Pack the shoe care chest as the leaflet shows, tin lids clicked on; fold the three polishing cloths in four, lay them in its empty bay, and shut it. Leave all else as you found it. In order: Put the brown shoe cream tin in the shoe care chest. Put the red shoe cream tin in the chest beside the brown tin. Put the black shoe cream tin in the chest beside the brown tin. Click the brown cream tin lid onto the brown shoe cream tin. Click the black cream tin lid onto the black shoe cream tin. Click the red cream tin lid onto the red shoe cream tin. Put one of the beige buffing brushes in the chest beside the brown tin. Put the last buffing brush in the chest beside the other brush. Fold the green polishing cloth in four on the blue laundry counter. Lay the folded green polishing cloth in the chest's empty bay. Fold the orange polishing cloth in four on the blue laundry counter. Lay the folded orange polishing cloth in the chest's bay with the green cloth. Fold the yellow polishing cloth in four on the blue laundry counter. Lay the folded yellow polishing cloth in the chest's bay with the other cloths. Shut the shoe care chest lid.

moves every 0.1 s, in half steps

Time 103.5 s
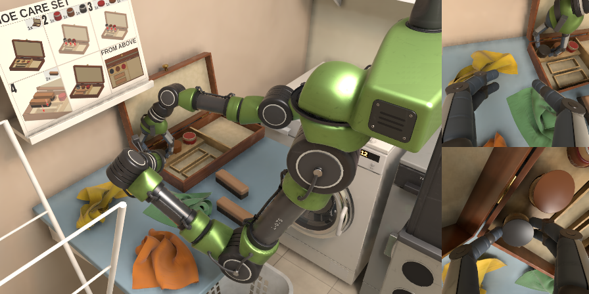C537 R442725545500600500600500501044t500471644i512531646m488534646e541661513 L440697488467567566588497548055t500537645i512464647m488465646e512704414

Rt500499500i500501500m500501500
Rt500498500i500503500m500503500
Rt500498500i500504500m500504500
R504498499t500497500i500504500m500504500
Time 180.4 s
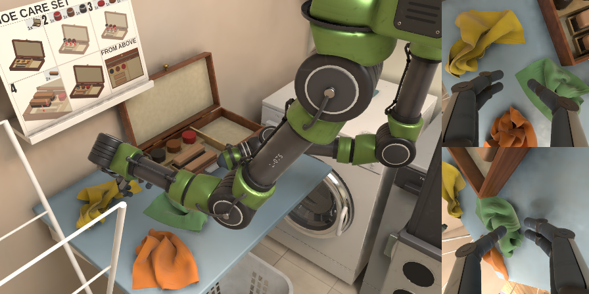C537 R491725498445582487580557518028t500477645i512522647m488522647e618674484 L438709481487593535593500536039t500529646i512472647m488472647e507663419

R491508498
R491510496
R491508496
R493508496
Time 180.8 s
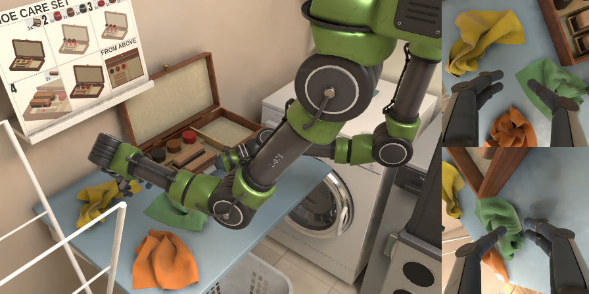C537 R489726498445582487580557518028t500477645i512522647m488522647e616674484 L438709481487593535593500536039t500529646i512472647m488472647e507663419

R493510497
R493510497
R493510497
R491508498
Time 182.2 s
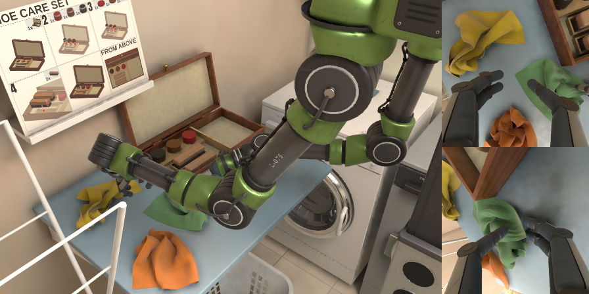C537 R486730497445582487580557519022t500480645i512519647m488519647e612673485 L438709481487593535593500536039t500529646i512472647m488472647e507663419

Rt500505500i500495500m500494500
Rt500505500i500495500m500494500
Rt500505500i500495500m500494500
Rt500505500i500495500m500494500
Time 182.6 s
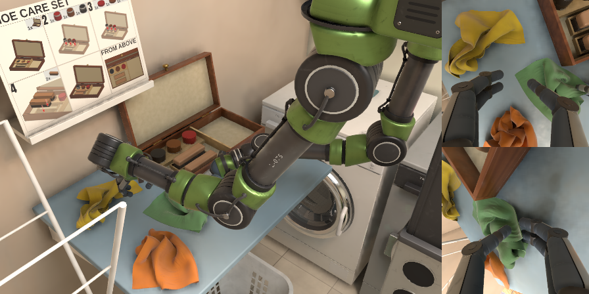C537 R486730497445582487580557519010t500486645i512514647m488513647e612673485 L438709481487593535593500536039t500529646i512472647m488472647e507663419

Rt500505500i500495500m500494500
Rt500505500i500495500m500494500
Rt500505500i500495500m500494500
Rt500505500i500495500m500494500
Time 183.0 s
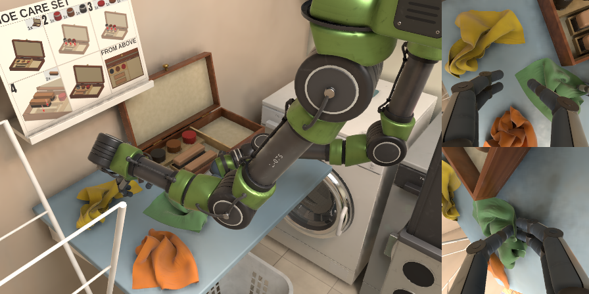C537 R486730497445582487580557519000t500491645i512508647m488506647e612673485 L438709481487593535593500536039t500529646i512472647m488472647e507663419

Rt500505500i500495500m500494500
Rt500505500i500495500
Ri500494499
Rt500510495i500492496m500490495
Rt500522488i500483491m500480490
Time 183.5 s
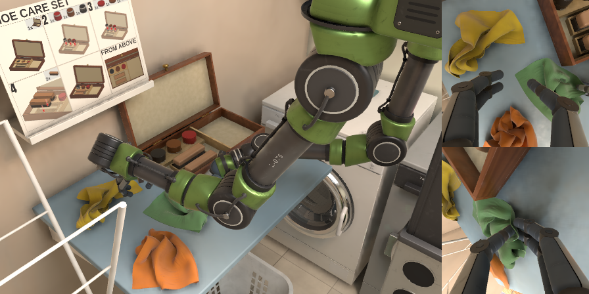C537 R486730497445582487580557519000t500493647i512506648m488505649e612673485 L438709481487593535593500536039t500529646i512472647m488472647e507663419

Rt500531479i500475486m500473484
Rt500532478i500474485m500472483
hold
Ri500476486
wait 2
R505496503502498500500
R508492506506496499500
R512484516513490495500
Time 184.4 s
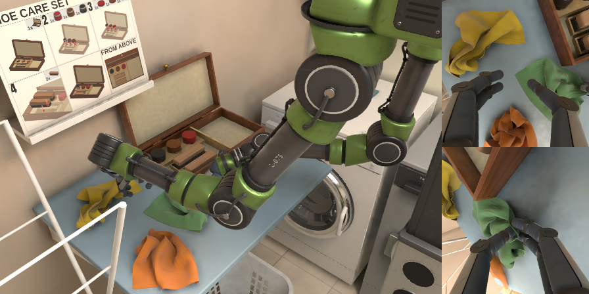C537 R486729498445583488580556521000t500495645i512503646m488503647e612673485 L438709481487593535593500536039t500529646i512472647m488472647e507663419

R518478523520486489500
R524472531527482485500
R529470534531480482500
R530470538533478482500
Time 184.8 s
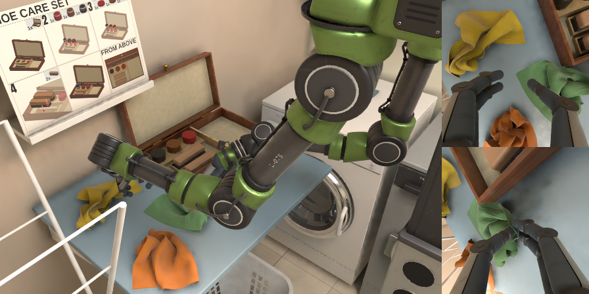C537 R490725503453588496581545537000t500495645i512503646m488503647e612673485 L438709481487593535593500536039t500529646i512472647m488472647e507663419

R530468538533478482500
R529470536531478482500
R526472533529482483500
R521480526521486487500
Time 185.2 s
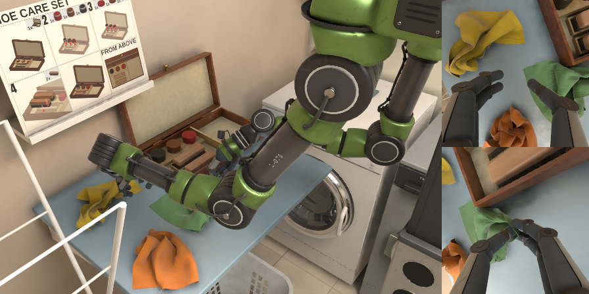C537 R494721509462592506580529553000t500495645i512502646m488503647e612673486 L438709481487593535593500536039t500529646i512472647m488472647e507663419

R514484517517490492500
hold
R505494503
hold
hold
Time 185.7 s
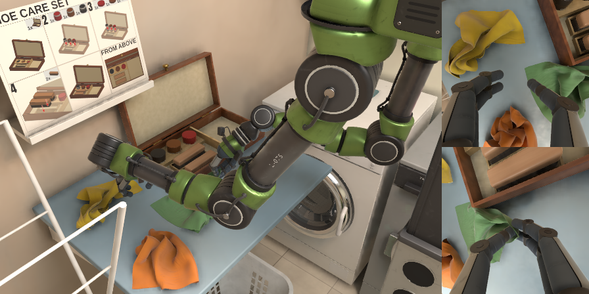C537 R496719511464593510578525557000t500495645i512502646m488503647e611673486 L438709481487593535593500536039t500529646i512472647m488472647e507663419

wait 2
L510506506496502499500
L517516512491504498500
L530532524485508495500
L540546531478510493500
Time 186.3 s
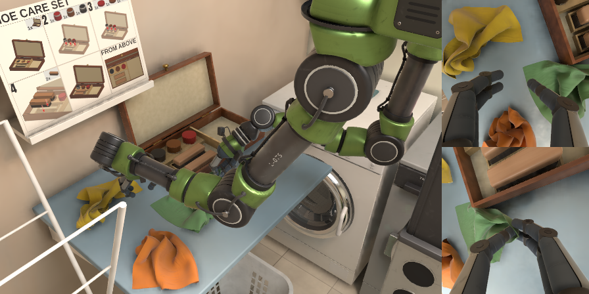C537 R496719511464593510578525557000t500495645i512502646m488503647e611673486 L440712483488594531594500534039t500529646i512472647m488472647e507663420

L549556540473512492500
L549558542471514492500
L546558538473512492500
L540556531478510493500
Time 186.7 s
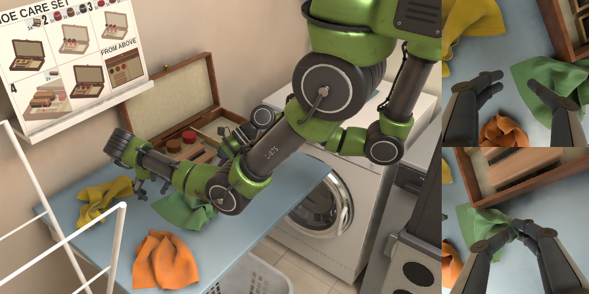C537 R496719511464593510578525557000t500495645i512502646m488503647e611673486 L447720489494598519596500528039t500529646i512472647m488472647e505660427

L527550520486506495500
L514542509493504497500
L507530503
L502518500
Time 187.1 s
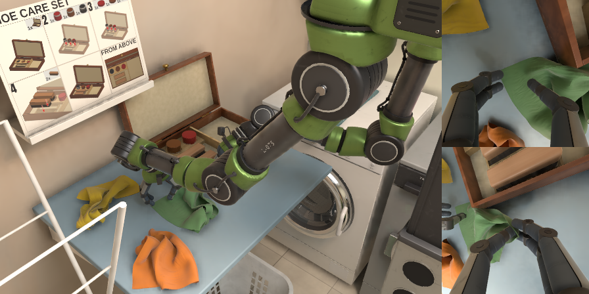C537 R496719511464593510578525557000t500495645i512502646m488503647e611673486 L451730492498599510597500524039t500529646i512472647m488472647e504658431

L502508500
hold
hold
hold
L502500500
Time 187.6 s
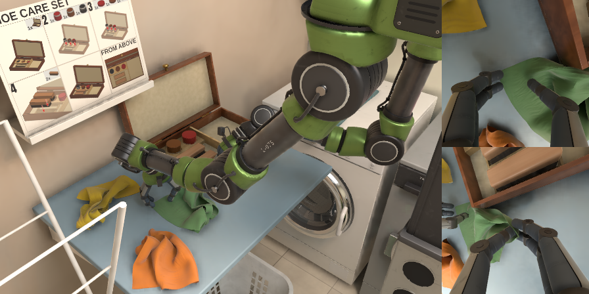C537 R496719511464593510578525557000t500495645i512502646m488503647e611673486 L451731492498599511597500524039t500529646i512472647m488472647e503657432

L502502500
L501504498
L501504498
L503504497
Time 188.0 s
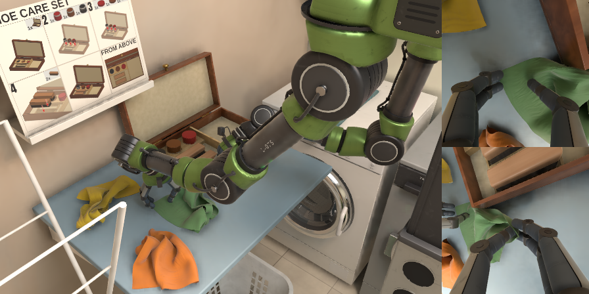C537 R496719511464593510578525557000t500495645i512502646m488503647e611673486 L451732492498599511597500524039t500529646i512472647m488472647e503657432

L504504499
L504504499
L502506500
L502504500
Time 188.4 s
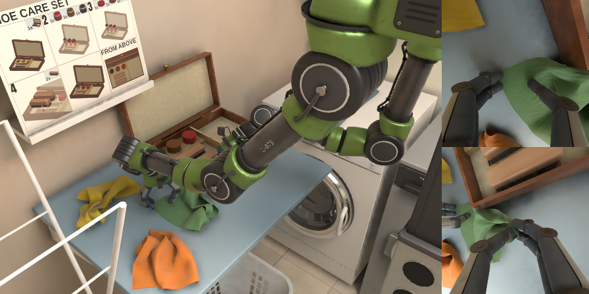C537 R496719511464593510578525557000t500495645i512502646m488503647e611673486 L451733492498599511597500524039t500529646i512472647m488473647e503657432

L502504500
L502506500
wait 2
Lm500498501
hold
Lm500497501
Lt500495500i500504500m500502501
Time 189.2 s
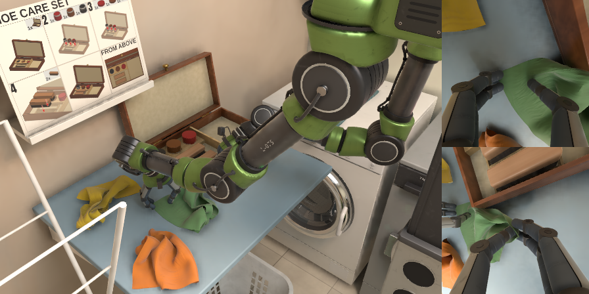C537 R496719511464593510578525557000t500495645i512502646m488503647e611673486 L451733492497599510597500524039t500529646i512472647m488473646e503657432

Li500505500m500503501
L504502499t500495500
Lt500495500i500505500m500504501
L506504499t500495500i500505500m500504500
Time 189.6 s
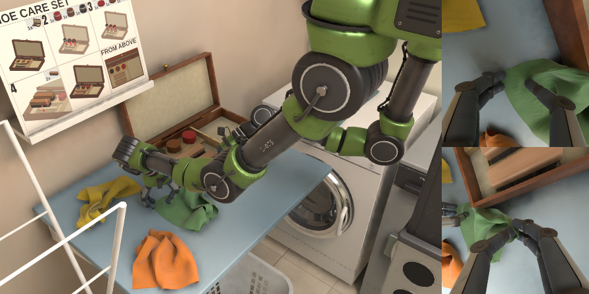C537 R496719511464593510578525557000t500495645i512502646m488503647e611673486 L450733492497599510597500524030t500523646i512477646m488475646e503657432

Lt500495500i500505500m500505500
Lt500494500i500505500m500505500
Lt500494500i500505500
Lt500494500i500505500m500504501
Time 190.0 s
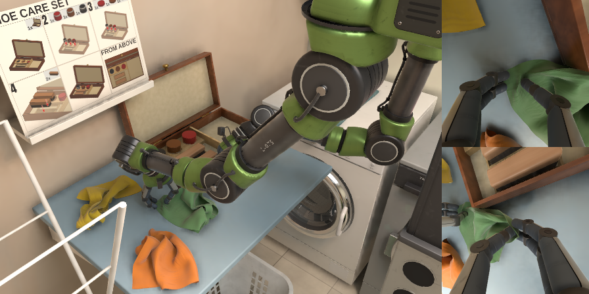C537 R496719511464593510578525557000t500495645i512502646m488503647e611673486 L451733492497599510597500524018t500517646i512483647m488480646e503657432

L503504497t500494500i500505500m500504501
Lt500494500i500505500
Lt500494500i500505500m500505500
Lt500494500i500505500m500505500
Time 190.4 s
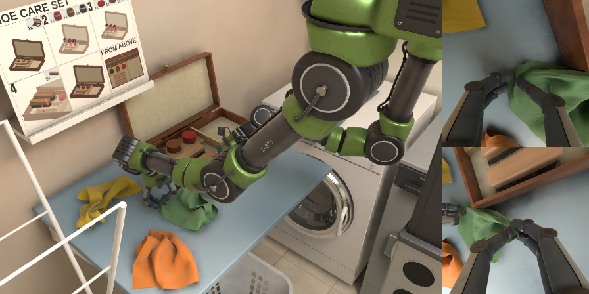C537 R496719511464593510578525557000t500495645i512502646m488503647e611673486 L450733492497599511597500524008t500510646i512488647m488483646e503657432

Lt500494500i500505500
Lt500494500i500505500m500504501
Lt500494500i500505500m500504501
L503504497i500506499m500504500
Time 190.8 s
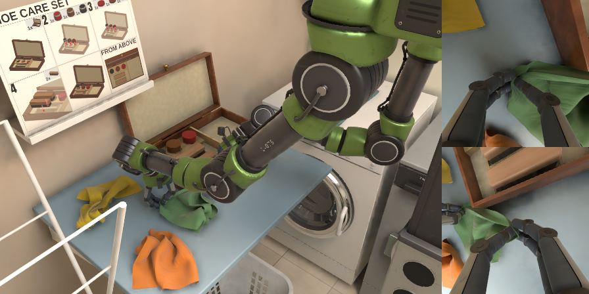C537 R496719511464593510578525557000t500495645i512502646m488503647e611673486 L451733492497599511597500524000t500506647i512492648m488487647e503657432

Lt500498499i500507499m500506500
Li500504498m500506499
L501504498m500506499
Lm500504499
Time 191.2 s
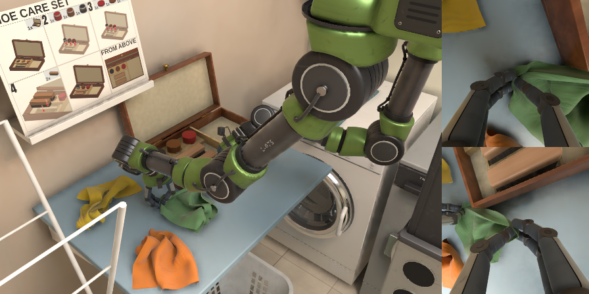C537 R496719511464593510578525557000t500495645i512502646m488503647e611673486 L451733492498599511597500524000t500507647i512492648m488491647e503657432

Lt500485493i500513495m500509496
Lt500475485i500521490m500517491
Lt500467478i500528485m500524487
hold
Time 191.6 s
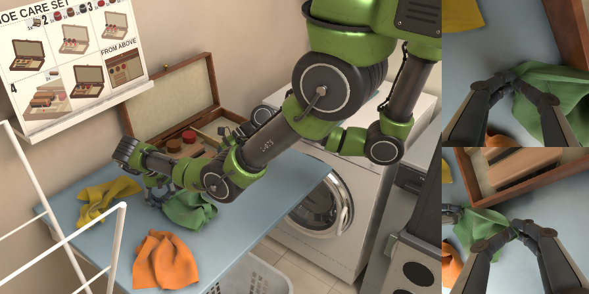C537 R496719511464593510578525557000t500495645i512502646m488503647e611673486 L451733492498599511597500524000t500504645i512493648m488492646e503657432

L503504497t500470479
hold
hold
hold
hold
hold
L504504499
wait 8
R502496501502498500500 L505498497
R505490503504496499500 L509492496502498501500
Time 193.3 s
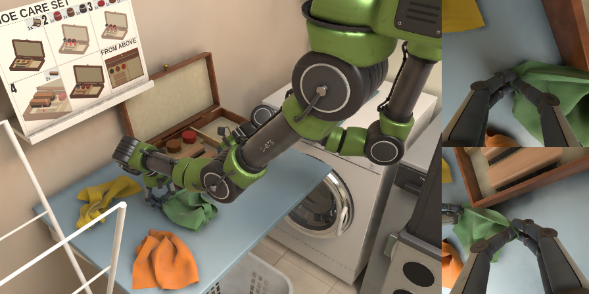C537 R496719511464593510578524558000t500495645i512502646m488503647e611673486 L451733492498599511597500524000t500503645i512493647m488492646e503657432

R508482506506492501500 L515480494507496503500
R511476510509490502500 L521464495509494504500
R515466513511486504500 L527446494512492505500
R516460517515482503500 L533434492514490507500
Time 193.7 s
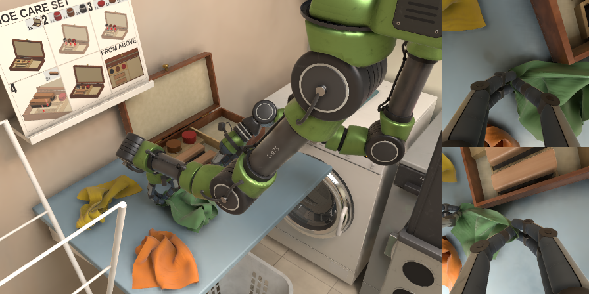C537 R497715513462592513574522563000t500495645i512502646m488503647e612673486 L454727492495599516596501527000t500503645i512493647m488492646e508661428

R519454520517480504500 L537428491516488506500
R519452520517480504500 L539426493518488506500
R520448522517480504500 L538422495518488508500
R521442526517480502500t500530480 L541418499518490508500
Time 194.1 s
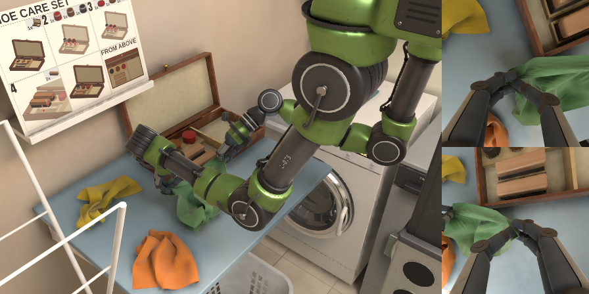C537 R500707517458589517566517574000t500495645i512502646m488503647e613674486 L460714491489596525594502534000t500503645i512493647m488492646e518667421

R523436529519482502500 L542414502519490510500
R526430531519482502500 L543412506517490510500
R528428532519484502500 L544414510517488512500
R526424533517486502500 L542414513517488512500
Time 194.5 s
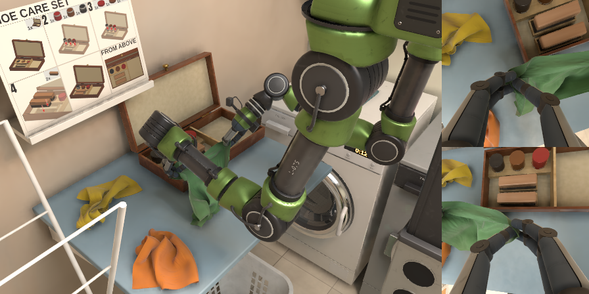C537 R504695522455587522557509581000t500496645i512502646m488503648e613674486 L466700492481592533591504540000t500503645i512493647m488492646e526670416

R527422535517486502500 L543412515517490512500
R527420537517486502500 L543410515517490512500
R527422537517486502500 L543412516515490513500
R527422535517486502500 L543414515515490511500
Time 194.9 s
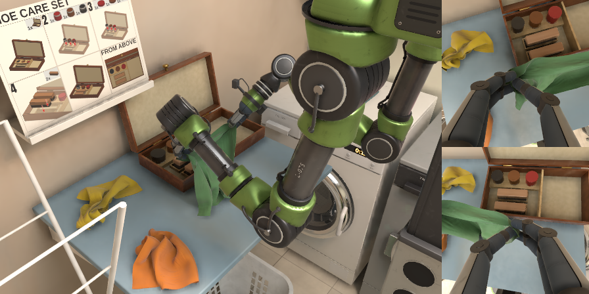C537 R508682528452583526551502586000t500496645i512502646m488503648e611673488 L473685495472587540588507546000t500503645i512493647m488492646e531672413

R528424532517486502500 L541414515515490511500
R528424532517486502500 L540416513517490510500
R523432529515488501500 L536426512515492511500
R520444524513490501500 L531438509513492509500
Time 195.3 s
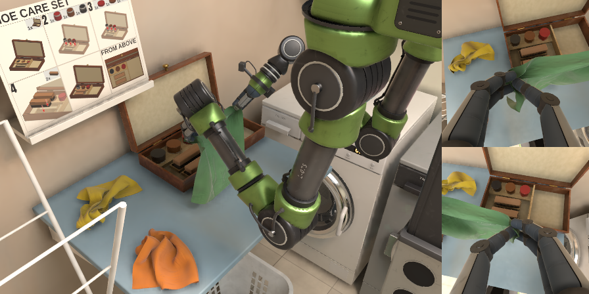C537 R512670534448580530544495590000t500496645i512501646m488503648e608673491 L479672498464581546585508552000t500503645i512493647m488492646e534672412

R514460517510494500500 L522454507508494506500
R511472512506496501500 L515468505507496504500
L509482502
hold
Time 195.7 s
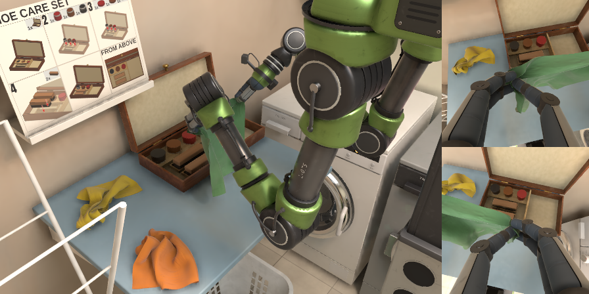C537 R513666536448579531542492591000t500496645i512501646m488503648e605672493 L481667499461579548584509554000t500503645i512493647m488492646e535672412

R502496500502500500500
hold
hold
hold
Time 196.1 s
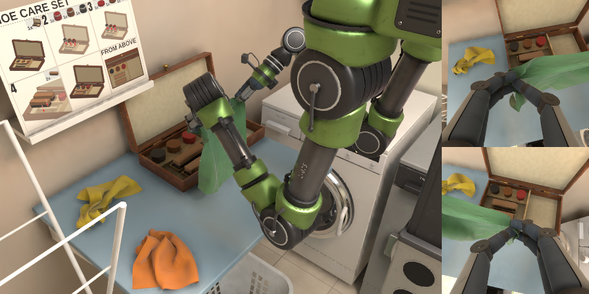C537 R514666536448579532542491590000t500496645i512501646m488503648e605672493 L481666499461579548584508554000t500503645i512493647m488492646e535672412

R501500498
hold
R499500496
R499500496
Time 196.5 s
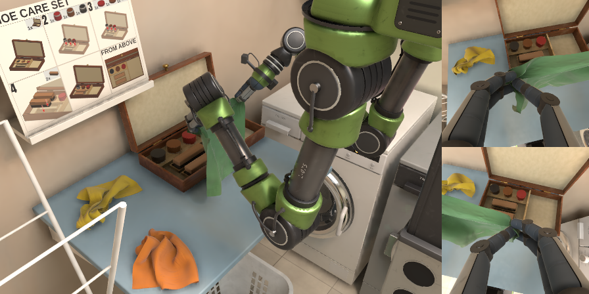C537 R513666536448579532542491590000t500496645i512501646m488503648e605672493 L481666499461579548584508554000t500503645i512493647m488492646e535672412

hold
hold
hold
hold
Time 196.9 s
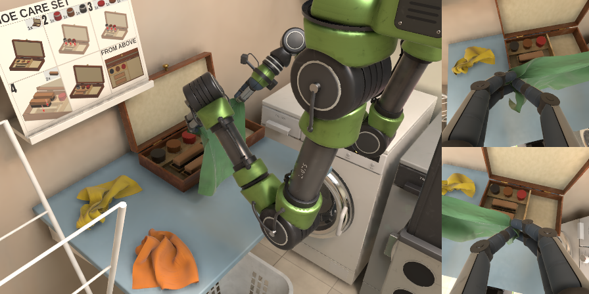C537 R513666536448579532542491590000t500496645i512501646m488503648e605672493 L481666499461579548584508554000t500503645i512493647m488492646e535672412

hold
hold
hold
hold
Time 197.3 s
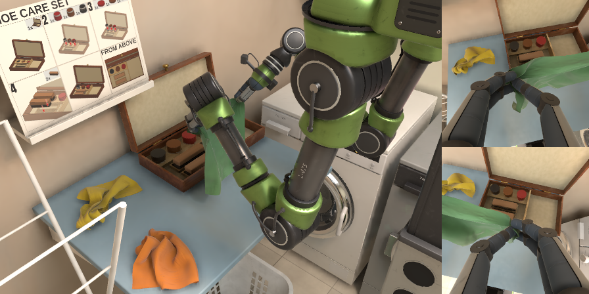C537 R513666536448579532542491590000t500496645i512501646m488503648e605672493 L481666499461579548584508554000t500503645i512493647m488492646e535672412

hold
hold
hold
hold
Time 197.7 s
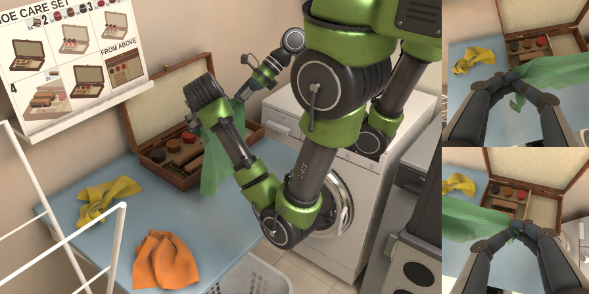C537 R513666536448579532542491590000t500496645i512501646m488503648e605672493 L481666499461579548584508554000t500503645i512493647m488492646e535672412

hold
hold
hold
hold
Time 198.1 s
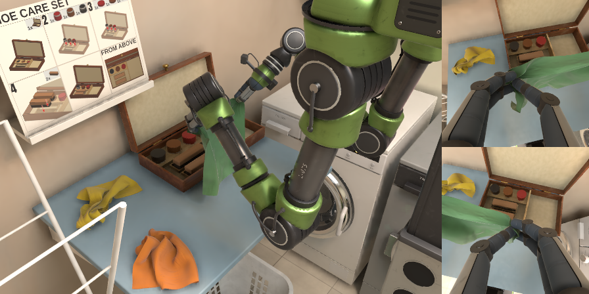C537 R513666536448579532542491590000t500496645i512501646m488503648e605672493 L481666499461579548584508554000t500503645i512493647m488492646e535672412

hold
hold
hold
hold
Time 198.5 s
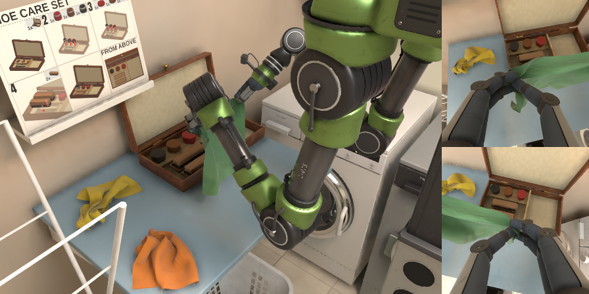C537 R513666536448579532542491590000t500496645i512501646m488503648e605672493 L481666499461579548584508554000t500503645i512493647m488492646e535672412

hold
hold
hold
hold
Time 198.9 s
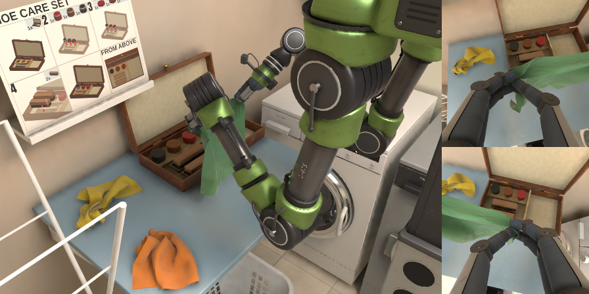C537 R513666536448579532542491590000t500496645i512501646m488503648e605672493 L481666499461579548584508554000t500503645i512493647m488492646e535672412

hold
hold
hold
hold
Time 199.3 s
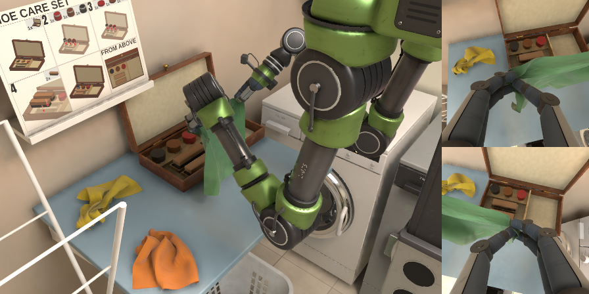C537 R513666536448579532542491590000t500496645i512501646m488503648e605672493 L481666499461579548584508554000t500503645i512493647m488492646e535672412

R498502500 L498502500
R495508505 L495506505498500499500
R490514511498500499500 L488512509
R485522516497500497500 L483520514495500497500
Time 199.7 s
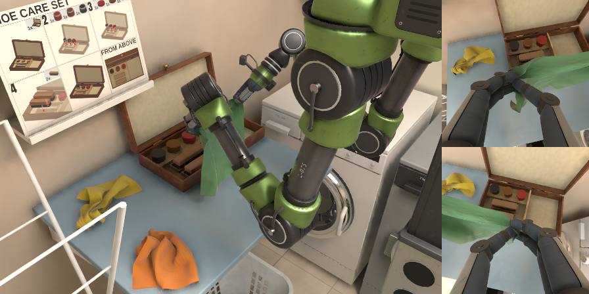C537 R512668537448580531542491591000t500496645i512501646m488503648e605672493 L480668500462579547584508554000t500503645i512493647m488492646e535672412

R478528522497500495500 L476526520495500497500
R477534524497500495500 L473532523493500496500
R480536521495500495500 L476534520493500496500
R487538513495500495500 L484536512493500496500
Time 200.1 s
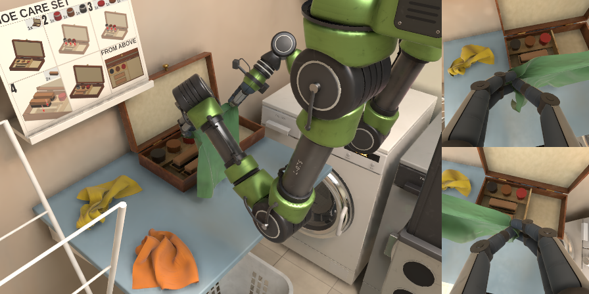C537 R508673541451582529541492591000t500496645i512502646m488503647e602671496 L476673504464582544584508553000t500503645i512493647m488492646e532671416

R500538502497500495500 L498536500495500495500
R512536491497500495500 L510536489495500495500
R522538480496500493500 L522536480495500495500
R527538475496500493500 L527538475495500495500
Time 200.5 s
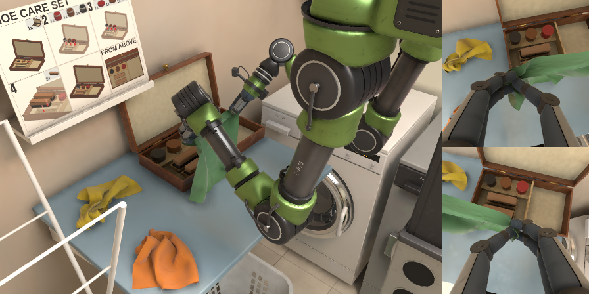C537 R510680540454584527541493591000t500496645i512502646m488503647e604672495 L477680502466585541584508553000t500503645i512493647m488492646e533672414

R530540472496500493500 L531540474495500495500
R530540472497500495500 L530540472495500495500
R531538474497500495500 L531538474495500497500
R529538475497498495500 L530538472495500497500
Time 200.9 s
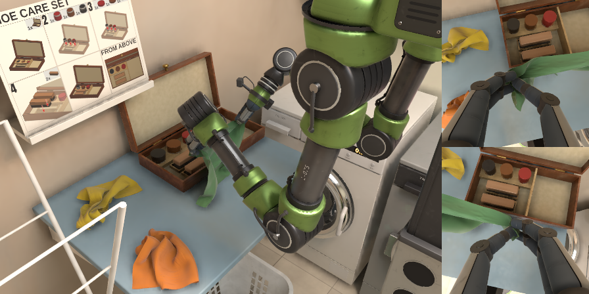C537 R515687535457586526541494591000t500496645i512502646m488503647e609673491 L482687498468587539585507553000t500503645i512493647m488492646e537673410

R530538472496498493500 L530538472495500495500
R532538472496500493500 L532538472495500495500
R534538469496500493500 L534538471493500496500
R536536469497500495500 L534536469493500496500
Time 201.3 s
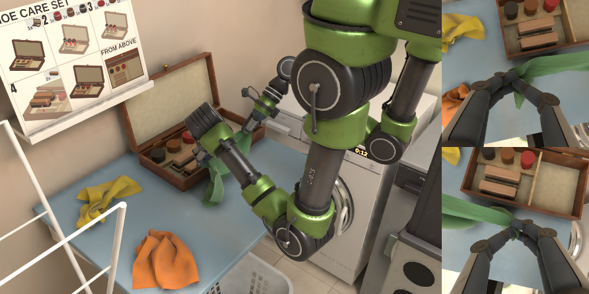C537 R520693531460589524540494591000t500496645i512502646m488503647e614674487 L487693493471589536585507553000t500503645i512493647m488492646e542674405

R537536466497500495500 L536536469495500495500
R537536466497500495500 L537536466495500495500
R539538466496500493500 L541538466495500495500
R539538466496500493500 L541538464493500496500
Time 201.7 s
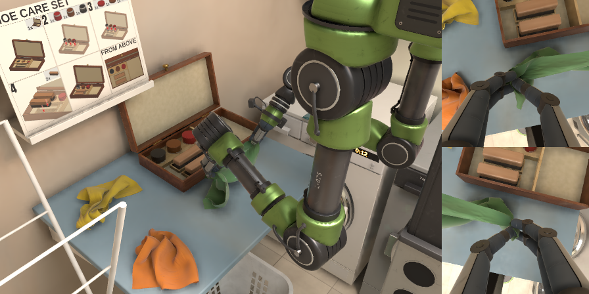C537 R526700525463590522540494591000t500496645i512502646m488503647e620674482 L493700488473591533585506552000t500503645i512493647m488492646e547674399

R537538466496500493500 L537538466495500495500
R535536467497500495500 L535536467495500495500
R537536466497500495500 L537536466495500495500
R539536466496500493500 L539536466495500495500
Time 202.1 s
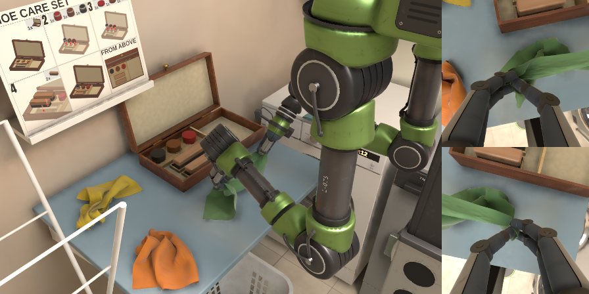C537 R532706520466592520540495592000t500496645i512502646m488503647e627673478 L499706482476592530585505552000t500503645i512493647m488493646e552673393

R541538466496500493500 L539536466495500495500
R539536466494500493500 L539536466495500495500
R537532466494500493500 L539532466493500496500
R537528466494500493500 L539528466493500496500
